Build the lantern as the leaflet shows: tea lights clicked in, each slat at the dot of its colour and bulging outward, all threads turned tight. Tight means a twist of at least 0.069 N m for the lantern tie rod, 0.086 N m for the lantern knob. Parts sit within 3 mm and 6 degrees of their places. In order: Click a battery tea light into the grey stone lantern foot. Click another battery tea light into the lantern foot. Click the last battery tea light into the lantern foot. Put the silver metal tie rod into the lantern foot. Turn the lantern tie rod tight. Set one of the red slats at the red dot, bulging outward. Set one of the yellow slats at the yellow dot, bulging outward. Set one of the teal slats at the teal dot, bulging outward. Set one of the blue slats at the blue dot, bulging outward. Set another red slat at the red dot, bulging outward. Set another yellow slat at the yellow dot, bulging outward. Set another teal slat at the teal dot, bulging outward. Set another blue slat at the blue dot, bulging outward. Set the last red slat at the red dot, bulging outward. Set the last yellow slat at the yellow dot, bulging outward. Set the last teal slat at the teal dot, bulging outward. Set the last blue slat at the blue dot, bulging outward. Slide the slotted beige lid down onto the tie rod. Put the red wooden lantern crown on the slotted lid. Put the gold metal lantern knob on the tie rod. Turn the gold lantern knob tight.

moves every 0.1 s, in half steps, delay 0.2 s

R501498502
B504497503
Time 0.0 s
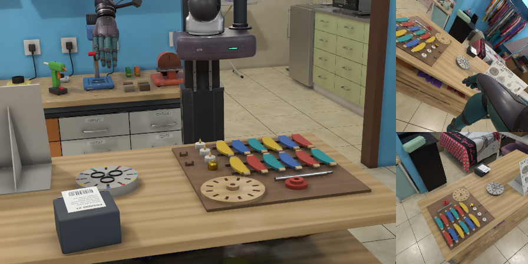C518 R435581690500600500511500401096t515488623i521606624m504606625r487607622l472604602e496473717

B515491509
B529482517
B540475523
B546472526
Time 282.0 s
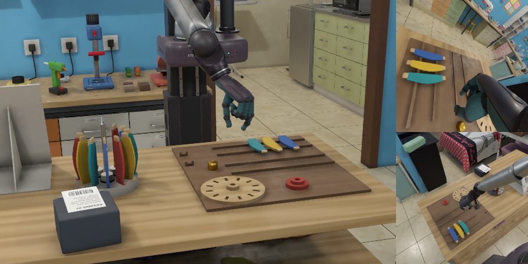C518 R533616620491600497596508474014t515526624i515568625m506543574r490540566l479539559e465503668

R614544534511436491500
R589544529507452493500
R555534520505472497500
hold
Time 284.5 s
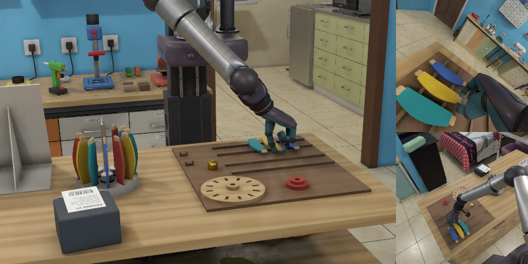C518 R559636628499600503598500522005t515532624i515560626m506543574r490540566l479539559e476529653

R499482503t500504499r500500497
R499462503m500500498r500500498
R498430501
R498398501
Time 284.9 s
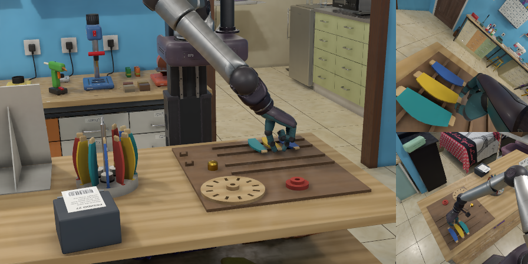C518 R559635628499600503598500522005t515532624i516560626m506543572r490540564l478539558e476528654

R498368501
R499350503
R498356504
R499376503502498499500
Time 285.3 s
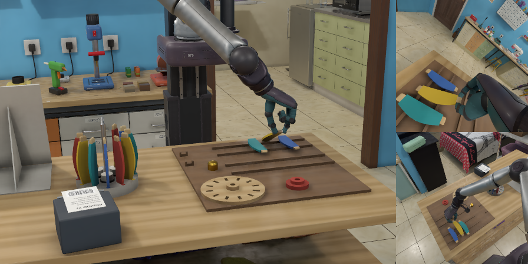C518 R559619627499600503598500522005t515532624i516560626m506544571r490540563l478539557e474518657

R499418503
Rt501503500i500497499m500500499l501500499
R498484501500500500500
hold
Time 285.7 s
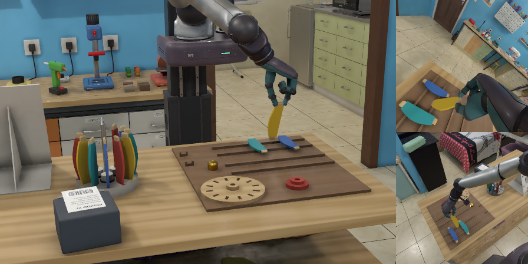C518 R559600628499600503597500523005t515532624i516560626m506544571r490540563l479539557e473505663

hold
hold
R471492499497510499500t501507498i500494498m500500499r500501499l500501499
R437486495496522500500t501508498i501493498m500500497r500501498l500501498
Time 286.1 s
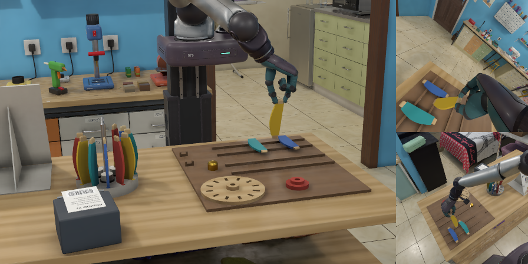C518 R559600628499600503597500523005t515532625i516559625m506544570r490540563l479539557e473504664

R394482489492538498500r500500497l500500498
R364484487490550499500m500500497r500500497l500500498
R344486485487558499500m500500497l500501498
R337488485487560501500r500501498
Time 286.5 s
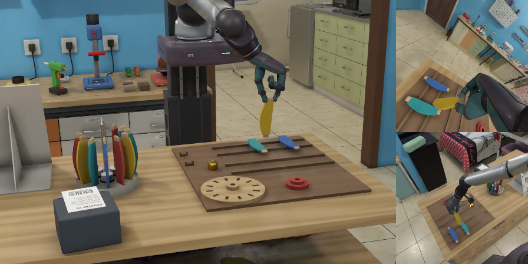C518 R549598626500600500600500510004t515532624i516559625m506544568r490541560l479540555e467501668

R337488485488562503500
R337490485486562504500
R338490484487564506500
R338488484487564506500
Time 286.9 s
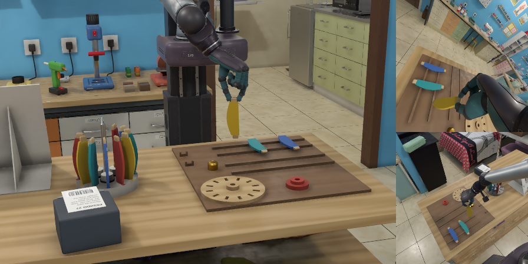C518 R524596622499600493597500477004t515532624i516559625m506544565r490542558l478541553e454493683

R338488484488562507500
R338488484489562509500
R338488484489562509500
R340488483490564511500
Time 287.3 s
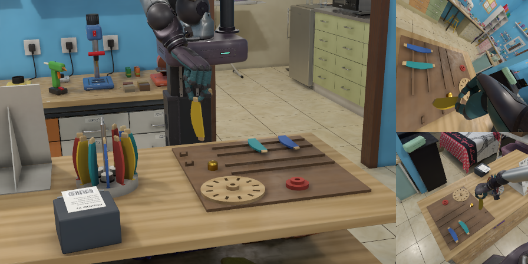C518 R494594618491599488581500441004t515532624i516559625m506544565r490542558l478541553e447486700

R340488483490564511500
R339488481491564513500
R340488478492562514500
R343490472492562514500
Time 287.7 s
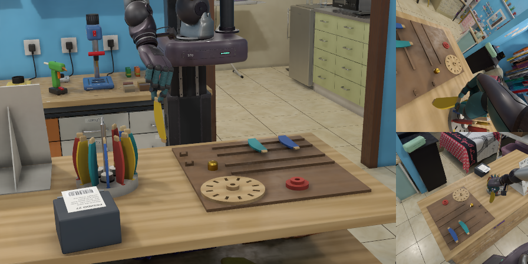C518 R468593615482598488556500417004t515532624i516559625m506544565r490542558l478541553e450481705

R358500450494556513500
R379510428496548512500
R422522410498532508500
R464528409
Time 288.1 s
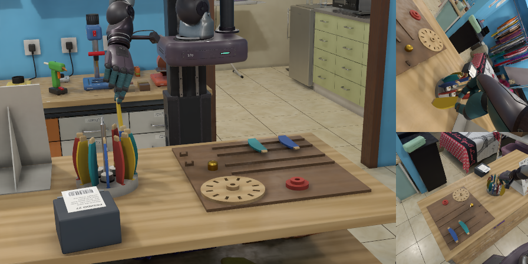C518 R447592610473596491530500405004t515532624i516559625m506544565r490542558l478541553e455479702

R493524433
hold
R505504490499500503500
hold
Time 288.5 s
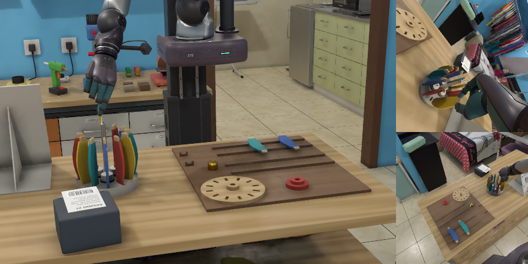C518 R439597596470595494519500402004t515532624i516559625m506544565r490542558l478541553e461484687

hold
R503500501
hold
R503508501499500503500
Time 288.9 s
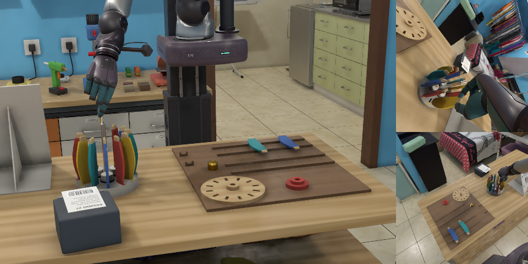C518 R440597596469595494519500402004t515532624i516559625m506544565r490542558l478541553e461484687

R509524499497504507500
R511530498497504507500
hold
R503510501498502504500
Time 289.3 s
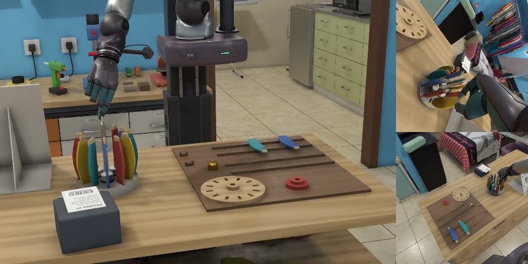C518 R440599595467594494519500402004t515532624i516559625m506544565r490542558l478541553e462485685

hold
hold
hold
hold
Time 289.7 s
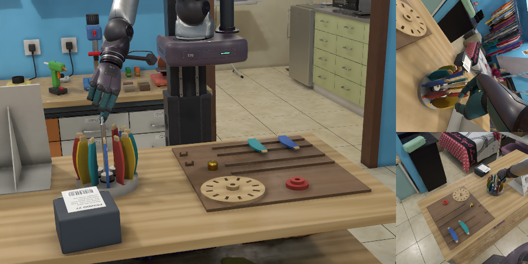C518 R441601595465594493517499402004t515532624i516559625m506544565r490542558l478541553e465486683

R502500503
R502502503
R502506503
R501508502
R501510502
R501510502
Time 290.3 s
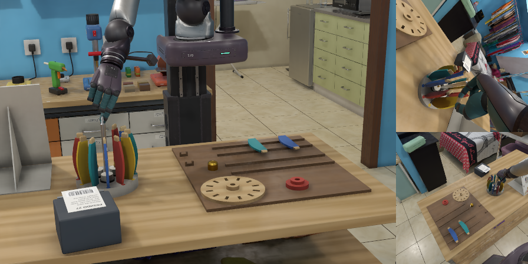C518 R441602595465594493517499402004t515532624i516559625m506544565r490542558l478541553e465486682

R501512502
R501514502
R501514502
R501514502
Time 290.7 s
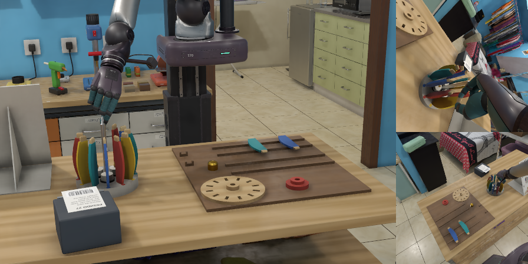C518 R441604595465594493517499402004t515532624i516559625m506544565r490542558l478541553e464487681

R501510502
hold
R499498503
hold
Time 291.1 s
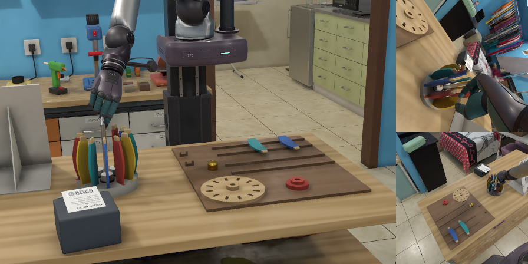C518 R441605595465593493517499402004t515532624i516559625m506544565r490542558l478541553e464488680

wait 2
R502498503
hold
Rt501505499i500496499
Rt500501500i500499500
R499498503t500498500i500502500
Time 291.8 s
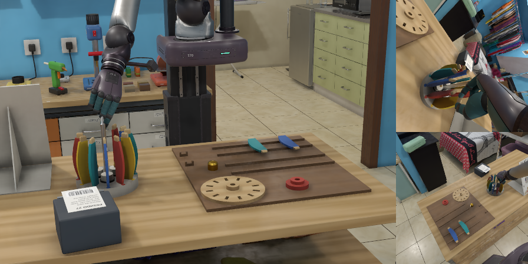C518 R441605595465594493517499402005t515532624i516560626m506544565r490542558l478541553e464488680

Rt500496500i500504500
Rt500494500i499507500m500500501r500500501l500500501
Rm500498503r500498503l500499503
Rt500498500m500498504r500497504l500499504
R501498502m500498504l500500503
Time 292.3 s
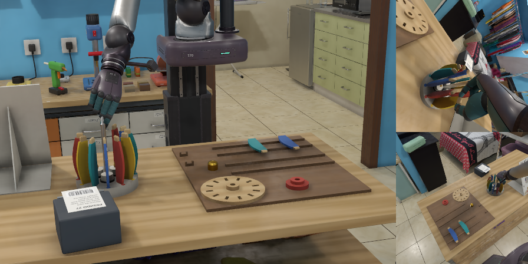C518 R441605595465594493517499402012t515527625i515565626m506544566r490542559l478541553e464488681

Rm500500502r500500502l500500502
Rm500500502r500500502l500500502
Rm500500502
Rm500500502r500500502
R501496502m500501502r500501502l501499501
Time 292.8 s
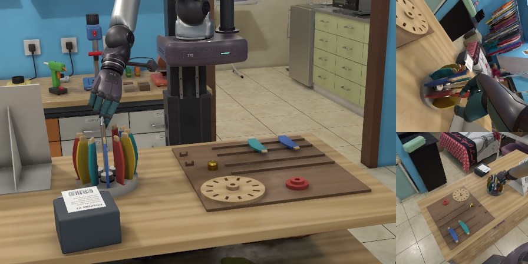C518 R441605595465594493517499402013t515526624i515568626m506541571r490539564l478540558e464488681

R501494502l501499501
R502480503500498500500
R505452504m500501501
R523430509501488497500m500501501
R566432522503472493500m500501501
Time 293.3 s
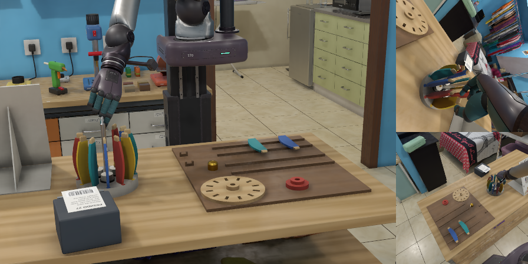C518 R441604595465594493518499402014t515526624i515568626m506542573r490540566l479539559e464488681

R607456534504454488500m500501501
R637490541506440487500
R651518544506434484500
R655534544508430486500
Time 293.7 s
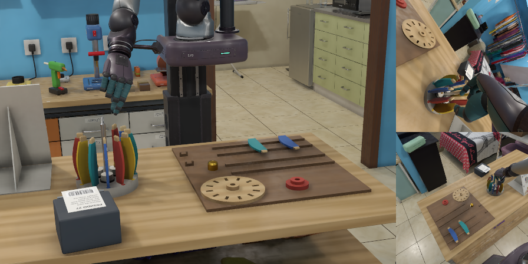C518 R455595599471595489537500407014t515526624i515568626m506543574r490540566l479539559e459482692

R658542544509430485500
R658544544510428486500
R658546544512430485500
R658546544513430487500
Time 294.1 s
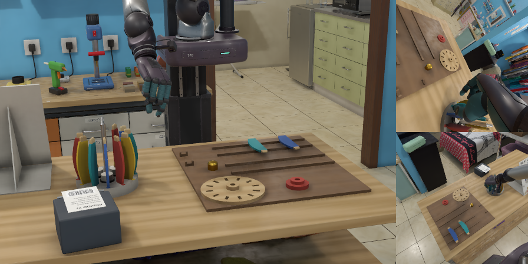C518 R476600605482597485565500424014t515526624i515568626m506544574r490540566l479539559e450487694

R658546544514430489500
R660546543515430490500e511568424
R660546543516430492500
R659546542517430494500
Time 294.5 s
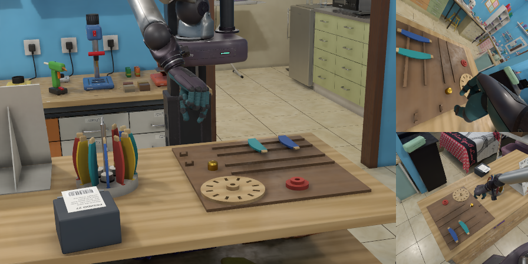C518 R502608612494599488589500454014t515526624i515568626m506544574r490540566l479539559e444498687

R659546542517430497500
R659548542518430498500
R649550541516436499500
R624556535513448501500
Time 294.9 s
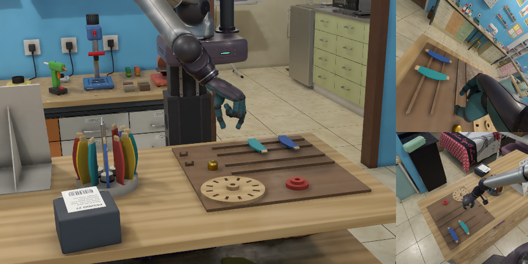C518 R530616620500600497600500496014t515526624i515568626m506544574r490540566l479539559e454512669

R591552528508462502500
R551536517
R524516508502490499500
R507504503
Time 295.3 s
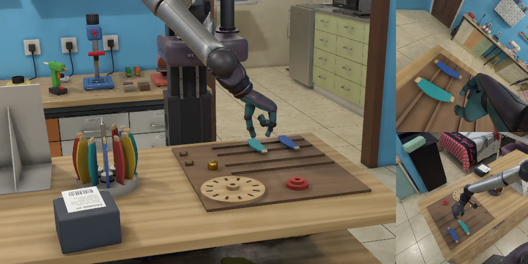C518 R547625625499600503598501521014t515526624i515568626m506544574r490540566l479539559e466521659

hold
hold
R499526503
R499550503
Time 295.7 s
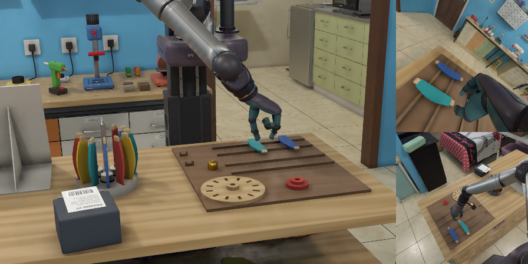C518 R548625625499600503597500522014t515526624i515568626m506544574r490540566l479539559e466522658

R499564503
R499556503
R499536503
hold
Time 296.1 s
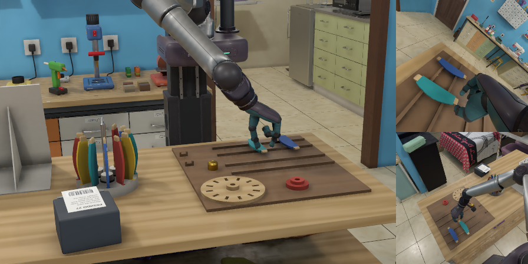C518 R548632625499600504597500522014t515526624i515568626m506544574r490540566l479539559e467526657

hold
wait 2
Rt500505500i500493500
hold
Rt500505500i501493500
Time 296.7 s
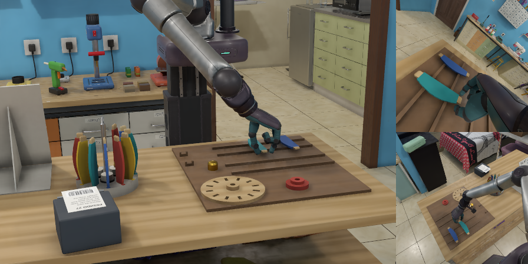C518 R548636625499600503597500522014t515527624i515567626m506544574r490540566l479539559e467530656

Rt500505500i501493500
Rt500505500i501493500
Rt500502499i500496498
Rt501503499i501496498m500500498r500501499l500500499
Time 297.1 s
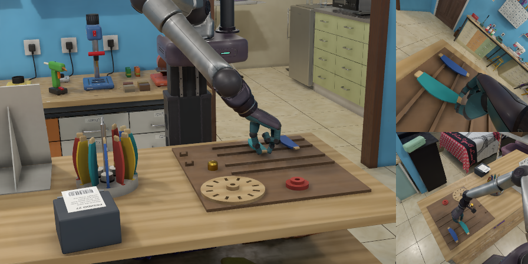C518 R548636625499600503597500522005t515532625i516560627m506544574r490540566l479539559e467530656

Rr500501498l500500498
R499492503m500500497
R499476503t500503499i500497499r500500498l500500498
R499448503
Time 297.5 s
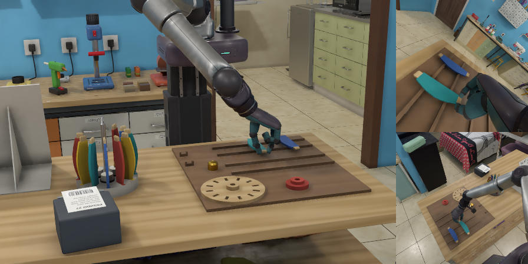C518 R548636625499600503597500522005t515531625i516559626m506544573r490541565l479539559e467530656

R500414500
R499382503
R500356500
R499352503
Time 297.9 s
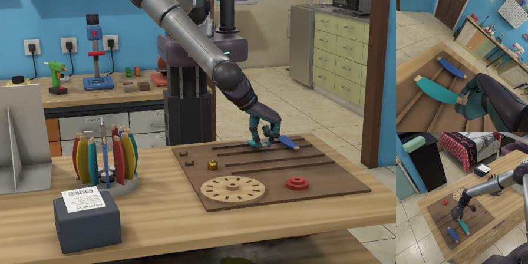C518 R548630625499600503597500522006t515531625i516559626m507544571r491541563l479539557e467525657

R499364503
R500398504
R499438503
hold
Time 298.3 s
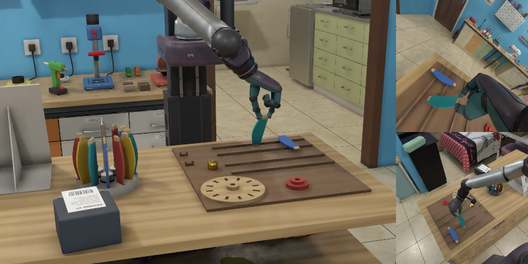C518 R548605625499600503597500522006t515531625i516559626m507544571r491541563l479539557e465508665

hold
hold
hold
R472484494497506499500t501506499i501496499m500500499
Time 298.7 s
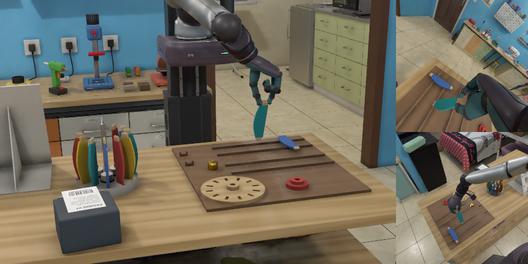C518 R548600625499600503597500522005t515531624i516559626m507544571r491541563l479539557e465506666

R439470486496514500500t501508498i501494498m500500497r499501498l500501498
R397456475493526500500i501493498r499500497
R368450470490534499500t500508498i501492498m500500497r500500497l501501498
R350448465489540498500m500500497r500501497l500501498
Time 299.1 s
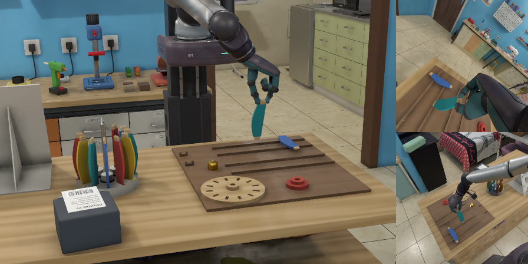C518 R543597623499600502598500518004t515532624i516558625m507544569r490541562l478540556e461503670

R344448463487542499500m500500497r500501498l500501498
R343448462488542500500
R343448462488542503500e447472585
R343448462488542503500
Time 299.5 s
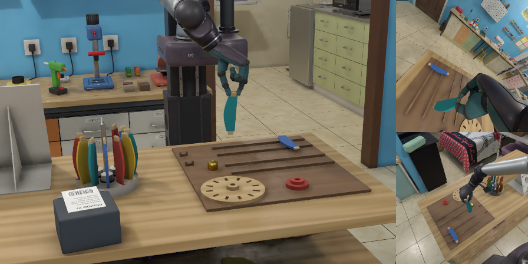C518 R520589617500600496600500497003t514533624i516558626m507544566r490542558l478541553e449496684

R343446462488542503500
R343446462486542504500t502507498r500501499
R343446462487542506500
R345448461487542506500
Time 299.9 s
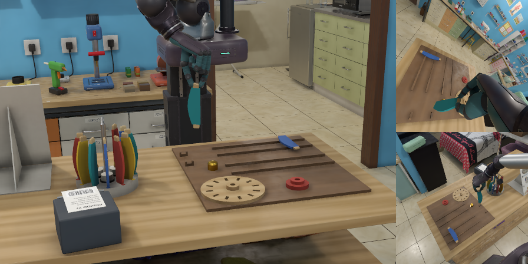C518 R495581610497599489597500474003t514533624i516558626m507544565r490542558l478541553e442493697

R345448461490542506500
R346448462490542506500
R346448462488542507500
R343452462489544509500
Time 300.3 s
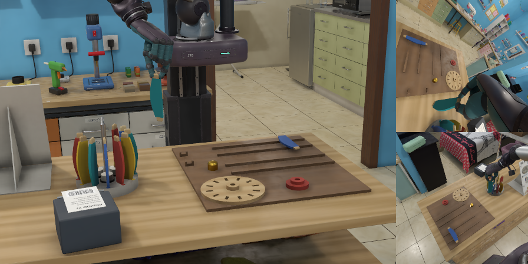C518 R470573603492598484588500452004t516532624i516558626m507544565r490542558l478541553e440490703

R348466461489542509500
R363510466491538508500
R388562472493532507500
R427614482494522506500
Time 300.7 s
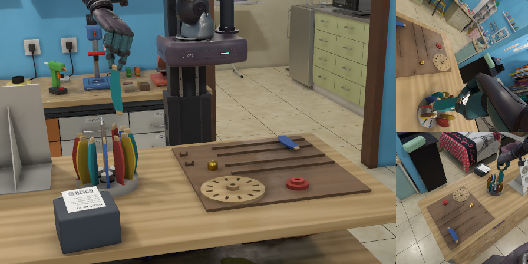C518 R445566595484597482574500433004t516532624i516558626m507544565r490542558l478541553e439490705

R461642491
R488644500
R499626503
R505582504
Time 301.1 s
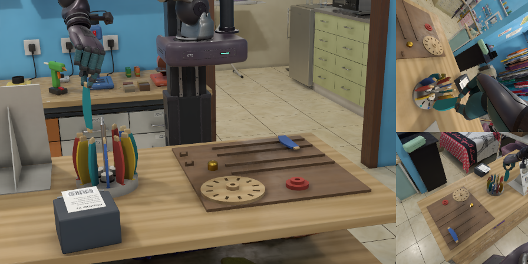C518 R433580592479596481566500425004t516532624i516558626m507544565r490542558l478541553e435497702

R505544504
hold
hold
hold
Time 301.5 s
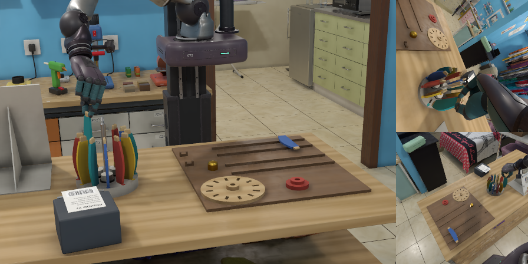C518 R433596592479596481566500425004t516532624i516558626m507544565r490542558l478541553e431505698

hold
hold
hold
R502496503
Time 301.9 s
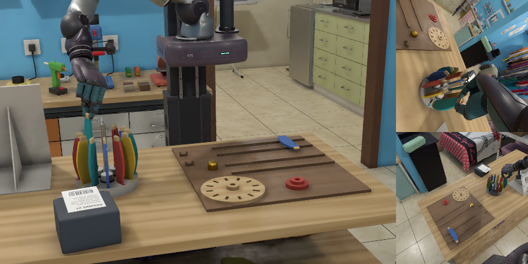C518 R433597592478596481566500425004t516532624i516558626m507544565r490542558l478541553e431505698

hold
hold
R509512504494498499500
R512526504491498496500
R512528504
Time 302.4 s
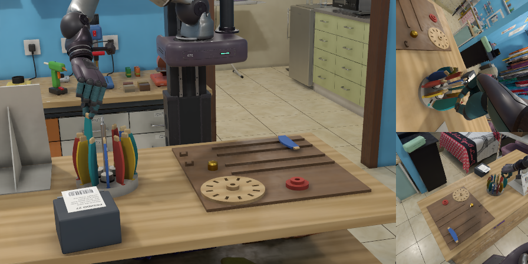C518 R433597592478596481566500425004t516532624i516558626m507544565r490542558l478541553e431505698

hold
hold
hold
hold
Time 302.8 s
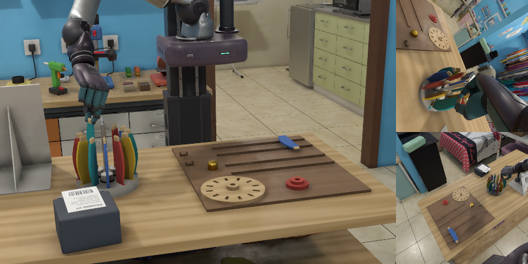C518 R434600592480595477566496425004t516532624i516558626m507544565r490542558l478541553e429509699

hold
Rt500508498m500500499
R501502502
R501504502497502499500
R501508502
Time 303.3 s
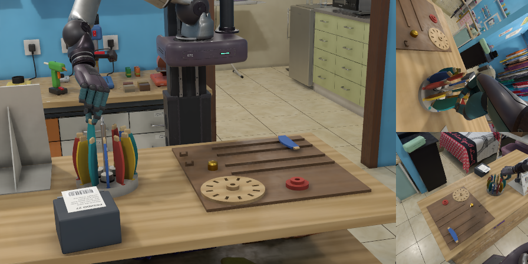C518 R434601592480595477566496425004t515532624i516558626m507544565r490542558l478541553e429509699

R502508503
R502510503
R502512503
R500514504
